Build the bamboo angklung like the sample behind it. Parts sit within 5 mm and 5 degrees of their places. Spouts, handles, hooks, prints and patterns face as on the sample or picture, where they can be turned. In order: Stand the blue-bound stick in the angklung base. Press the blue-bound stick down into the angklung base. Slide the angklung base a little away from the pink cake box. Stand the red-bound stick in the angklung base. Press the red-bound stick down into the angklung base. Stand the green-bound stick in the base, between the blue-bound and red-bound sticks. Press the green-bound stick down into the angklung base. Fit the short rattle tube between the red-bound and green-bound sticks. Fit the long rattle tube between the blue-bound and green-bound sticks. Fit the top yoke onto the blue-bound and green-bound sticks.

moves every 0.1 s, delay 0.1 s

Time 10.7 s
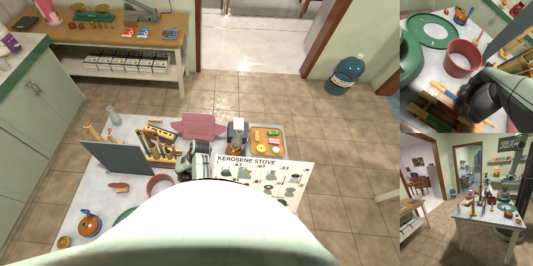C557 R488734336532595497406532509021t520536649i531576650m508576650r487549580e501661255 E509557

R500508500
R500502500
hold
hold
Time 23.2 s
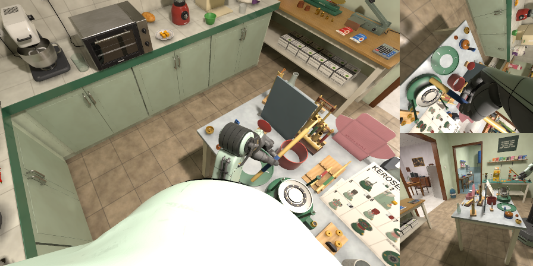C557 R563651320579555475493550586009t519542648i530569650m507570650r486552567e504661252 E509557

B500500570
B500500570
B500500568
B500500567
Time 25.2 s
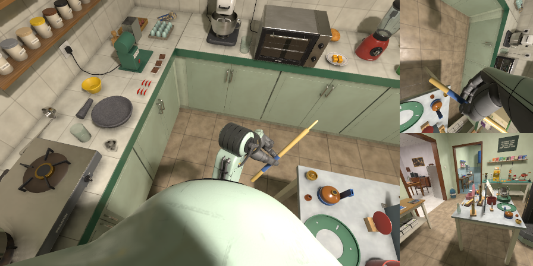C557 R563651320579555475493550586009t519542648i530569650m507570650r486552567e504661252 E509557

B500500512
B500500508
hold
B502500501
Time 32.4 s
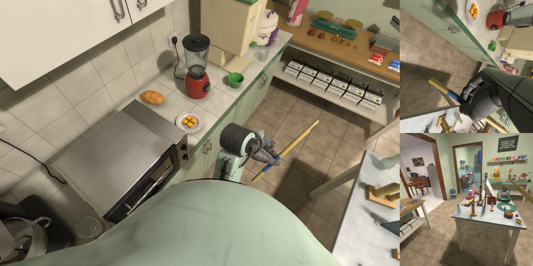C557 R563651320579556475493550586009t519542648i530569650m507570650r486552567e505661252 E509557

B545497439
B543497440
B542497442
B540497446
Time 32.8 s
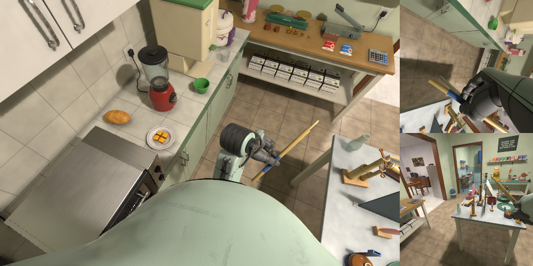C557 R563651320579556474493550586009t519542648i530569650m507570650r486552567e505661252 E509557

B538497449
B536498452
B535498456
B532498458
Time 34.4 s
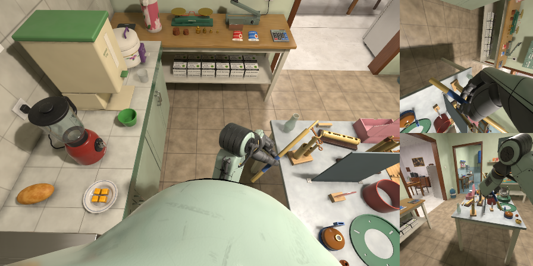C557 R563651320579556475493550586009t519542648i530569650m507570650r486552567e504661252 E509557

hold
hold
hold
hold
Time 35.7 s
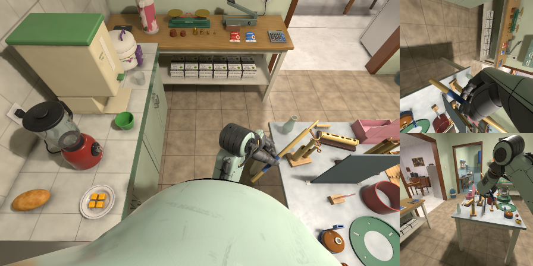C557 R563651320579556475493550587009t519542648i530569650m507570650r486552567e505661254 E509557

B527500504
B531500504
B535501504
B538501504
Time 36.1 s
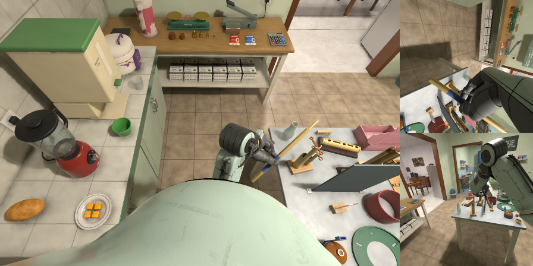C557 R563651320579556475493550587009t519542648i530569650m507570650r486552567e505661255 E509557

B541501502
B544501500
B546501500
B549501500
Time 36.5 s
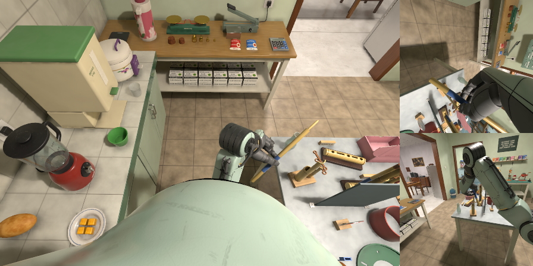C557 R563651320579556475493550587009t519542648i530569650m507570650r486552567e505661255 E509557

B552500499
B554500499
B556500500
B558501500
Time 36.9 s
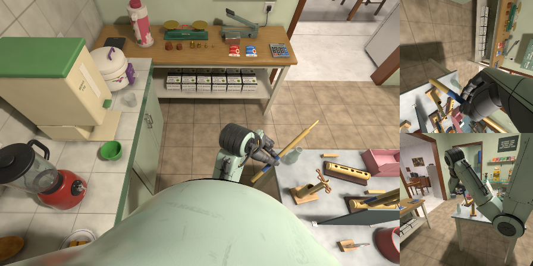C557 R563651320579556475493550586009t519542648i530569650m507570650r486552567e505661256 E509557

B560500500
B561500499
B563500499
B564500500
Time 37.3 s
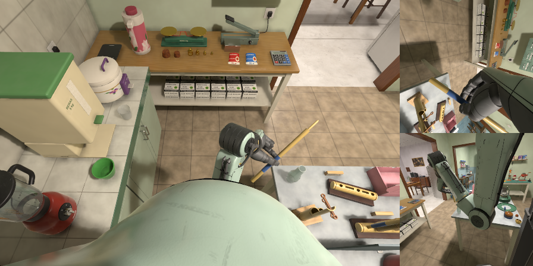C557 R563651320579556475493550587009t519542648i530569650m507570650r486552567e505661256 E509557

B565500500
B566500500
B567500500
B567500500
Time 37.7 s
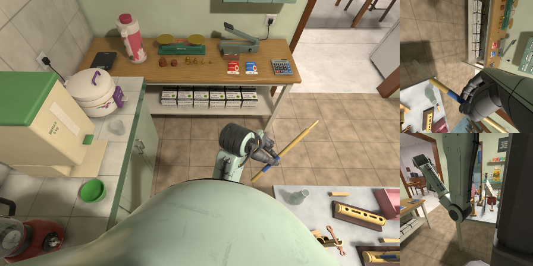C557 R563651320579556475493550586009t519542648i530569650m507570650r486552567e505661256 E509557

B567500500
B567500499
B567500500
B567500500
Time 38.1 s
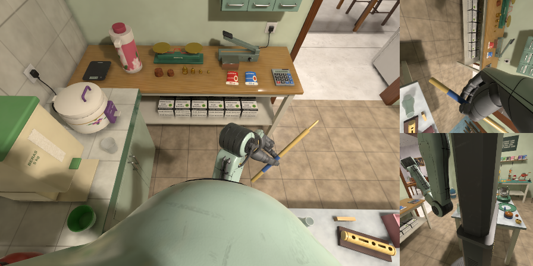C557 R563651320579556475493550586009t519542648i530569650m507570650r486552567e505661256 E509557

B566500500
B564500500
B563500500
B562500500
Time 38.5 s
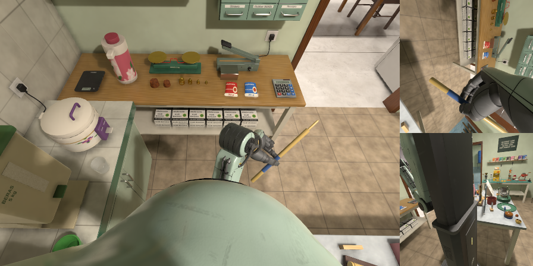C557 R563651320579556474493550586009t519542648i530569650m507570650r486552567e505661255 E509557

B561500500
B559500500
B557500500
B555500500
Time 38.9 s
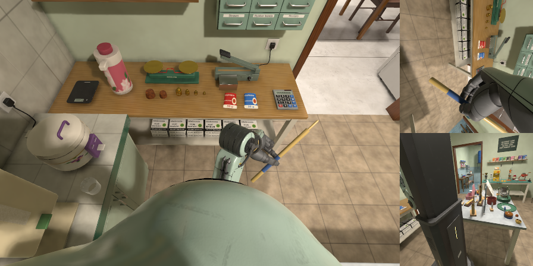C557 R563651320579556475493550586009t519542648i530569650m507570650r486552567e505661255 E509557

B553500500
B551500500
B548500500
B545500500
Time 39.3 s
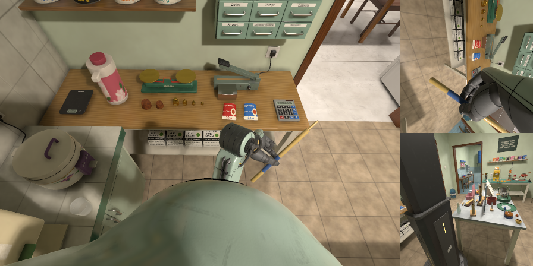C557 R563651320579556475493550586009t519542648i530569650m507570650r486552567e505661255 E509557

B542500500
B539500500
B536500499
B533500499
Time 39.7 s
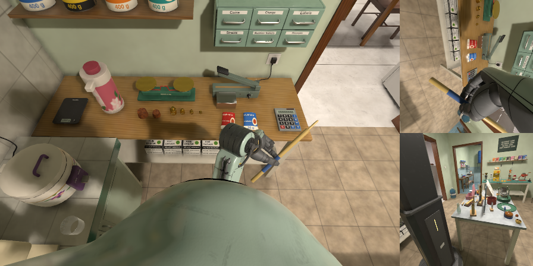C557 R563651320579556474493550586009t519542648i530569650m507570650r486552567e505661254 E509557

B529500500
B525500500
B522500500
B519500500
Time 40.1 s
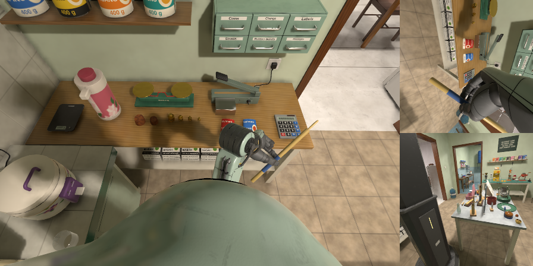C557 R563651320579556474493550586009t519542648i530569650m507570650r486552567e505661253 E509557

B515500500
B511500500
Rt503524491i497485494 B508500500
hold
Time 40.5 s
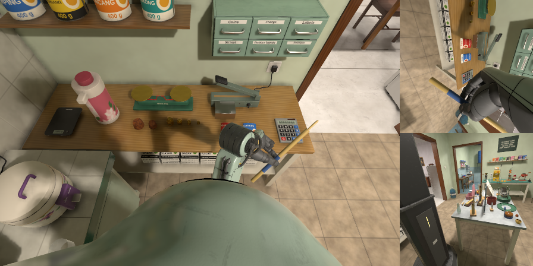C557 R563651320579556474493550586009t519542648i530569650m507570650r486552567e504661252 E509557

B501500497
B500500490
B500500479
R501500500 B500500469
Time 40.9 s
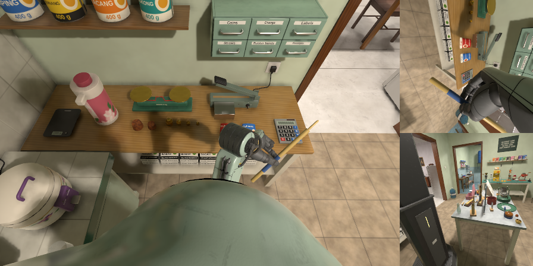C557 R563651320579555475493550586009t519542648i530569650m507570650r486552567e505661252 E509557

B500500461
B500500454
B500500447
B500500442
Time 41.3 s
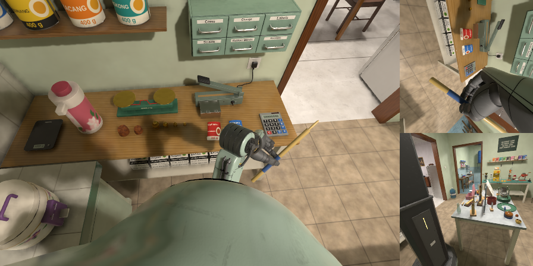C557 R563651320579556475493550586009t519542648i530569650m507570650r486552567e505661252 E509557

B500500439
R501500500 B500500437
B500500437
B500500438
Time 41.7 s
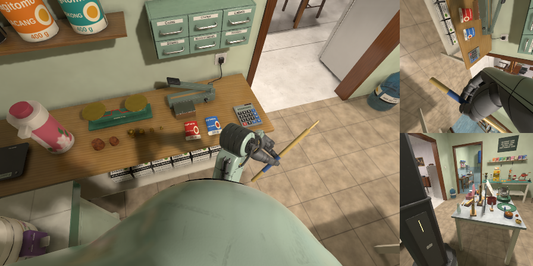C557 R563651320579556475493550586009t519542648i530569650m507570650r486552567e505661252 E509557

B500500441
B500500445
B500500452
R499500500 B500500459
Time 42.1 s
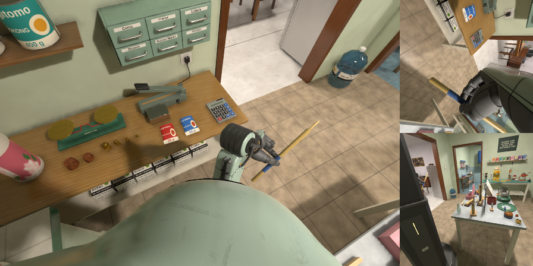C557 R563651320579556475493550586009t519542648i530569650m507570650r486552567e505661252 E509557

B500500467
B500500476
B500500486
R499500501
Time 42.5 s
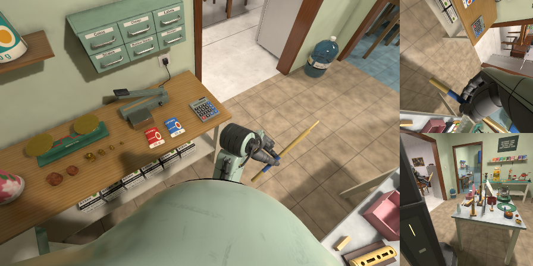C557 R563651320579556475493550587009t519542648i530569650m507570650r486552567e504661252 E509557

hold
R499499500
hold
hold
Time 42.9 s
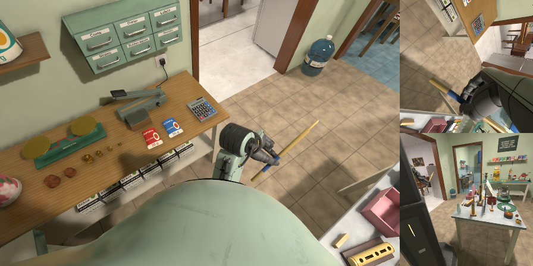C557 R563651320579556475493550586009t519542648i530569650m507570650r486552567e505661252 E509557

hold
R500501500
R500504500e500505500
R500509500e500510501
R500513500e500514501
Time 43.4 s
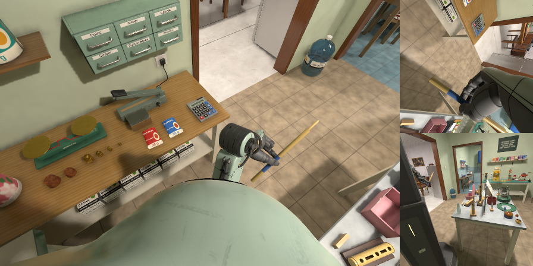C557 R563651320579556475493550586009t519542648i530569650m507570650r486552567e504662252 E509557

R500516500e500517501
R500520500e500520500
R500523500e499521498
R500526500e498521495
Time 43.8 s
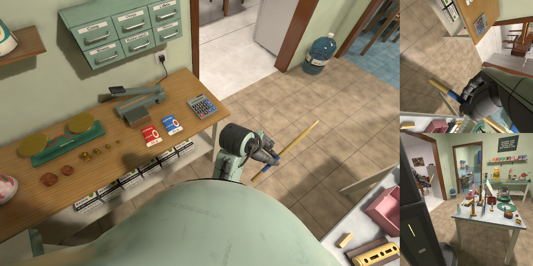C557 R563651320579556475493550586009t519542648i530569650m507570650r486552567e504662252 E509557

R500523500e499520497
R500520500e500520500
R500519500e500520501
R500520500t502524491m500488494e500520500
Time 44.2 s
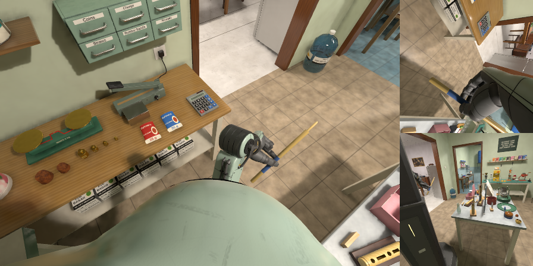C557 R563653320579555475493550586009t519542648i530569650m507570650r486552567e504662251 E509557

R500520500e500520500
R499519500e500520501
R499520500e500520500
R500519500e500520500
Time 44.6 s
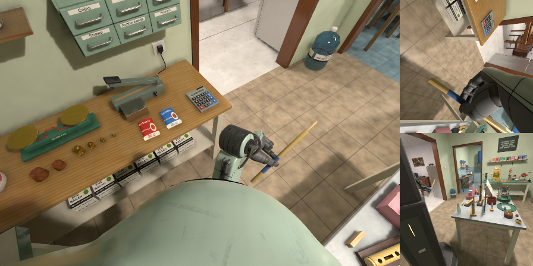C557 R563653320579556475493550586009t519542648i530569650m508570650r486552567e504662251 E509557

R500519500e500520501
R500520500e500520500
R500520500e500520500
R500519500e500520501
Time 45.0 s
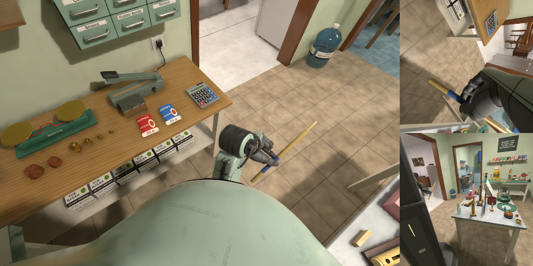C557 R563653320579556475493550586009t519542648i530569650m508570650r486552567e504662251 E509557

R500520500e500520500
R500520500e500520500
R500520500e500520500
R500519500e500520501
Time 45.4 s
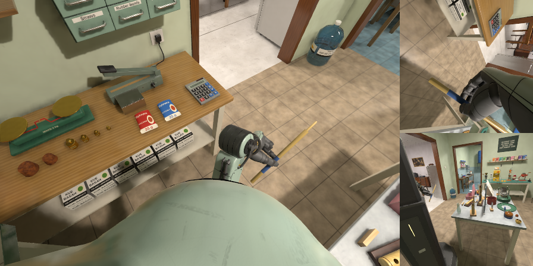C557 R563653320579556475493550586009t519542648i530569650m508570650r486552567e504662251 E509557

R500519500e500520501
R500520500e500520500
R500520500e500520500
R500520500i498486495e500520500
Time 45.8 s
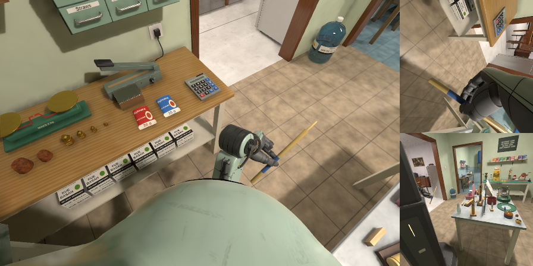C557 R563653320579556475493550586009t519542648i530569650m508570650r486552567e504662251 E509557

R500520500e500520500
R500520500e500520500
R500519500e500520501
R500519500e500520501
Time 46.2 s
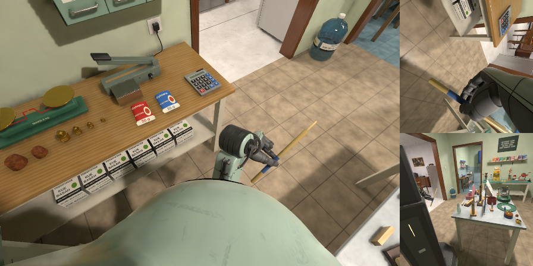C557 R563653320579556475493550586009t519542648i530569650m508570650r486552567e504662251 E509557

R500518500e500520501
R500516500e501520503
R500513500e502518505
R500509500e501512503
